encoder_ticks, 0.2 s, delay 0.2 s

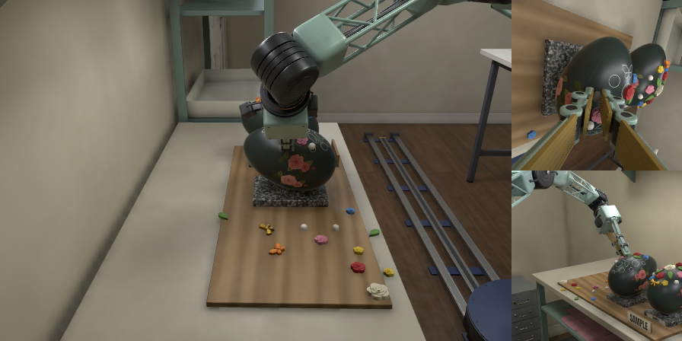R joints -30 64 48 -39 97 35, 933 271 1058, -4 -75 -66, 2 -66 75, 13. Torso joints 149. Base. Camera 965 1257 1446, 4 -90 -43, -100 -4 -1
1709,2779,2597,1599,3154,2448,13,149,0,0,2048

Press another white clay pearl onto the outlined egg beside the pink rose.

1711,2778,2602,1600,3149,2450,10,149,0,0,2048
